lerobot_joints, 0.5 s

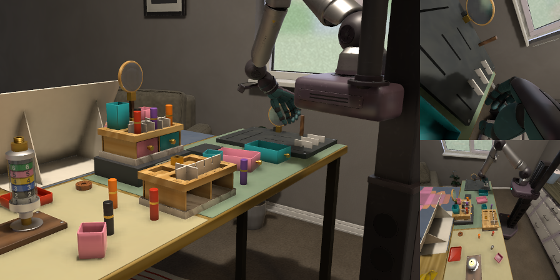R joints 10 58 -1 94 121 -52 -75, 467 -214 117, -42 -10 -90, 23 -97 0, 29, tips 15 25 124, 21 69 125, 4 69 125, -12 70 121, -27 71 109. Torso joints 841. Base. Camera -599 1088 452, 73 -64 -24, -65 -76 1
{"j1.pos": 9.6, "j2.pos": 58.4, "j3.pos": -1.5, "j4.pos": 93.8, "j5.pos": 121.3, "j6.pos": -52.0, "j7.pos": -74.9, "grip.pos": 31, "thumb_x.pos": 15.0, "thumb_y.pos": 24.8, "thumb_z.pos": 124.2, "index_x.pos": 20.6, "index_y.pos": 69.2, "index_z.pos": 125.4, "middle_x.pos": 4.2, "middle_y.pos": 69.2, "middle_z.pos": 125.1, "ring_x.pos": -12.3, "ring_y.pos": 69.8, "ring_z.pos": 121.2, "little_x.pos": -27.2, "little_y.pos": 70.9, "little_z.pos": 109.4, "t1.pos": 841.1, "forward.pos": 0.0, "left.pos": 0.0, "turn_left.pos": 0.0}

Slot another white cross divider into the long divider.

{"j1.pos": 18.6, "j2.pos": 69.6, "j3.pos": -4.0, "j4.pos": 79.5, "j5.pos": 119.4, "j6.pos": -47.1, "j7.pos": -81.7, "grip.pos": 30, "thumb_x.pos": 15.1, "thumb_y.pos": 25.0, "thumb_z.pos": 124.2, "index_x.pos": 20.6, "index_y.pos": 69.2, "index_z.pos": 125.4, "middle_x.pos": 4.5, "middle_y.pos": 69.5, "middle_z.pos": 125.0, "ring_x.pos": -12.2, "ring_y.pos": 69.9, "ring_z.pos": 121.1, "little_x.pos": -27.1, "little_y.pos": 71.1, "little_z.pos": 109.4, "t1.pos": 840.7, "forward.pos": 0.0, "left.pos": -0.1, "turn_left.pos": 0.0}
